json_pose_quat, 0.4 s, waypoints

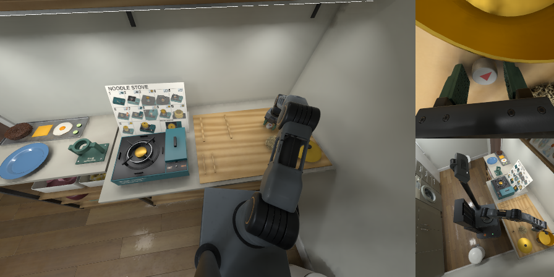R 616 -189 30, 0 0 -100, -63 -77 0, 52. Base. Camera 11 171 715, 57 4 -82, 7 -100 0
{"arm": {"position": [0.616, -0.189, 0.030], "rotation": [0.002, 0.941, -0.337, -0.001], "gripper": 0.052}, "base": [0.000, 0.000, 0.000]}

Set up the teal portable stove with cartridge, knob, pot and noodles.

{"arm": {"position": [0.616, -0.189, 0.047], "rotation": [0.002, 0.994, -0.108, 0.000]}}
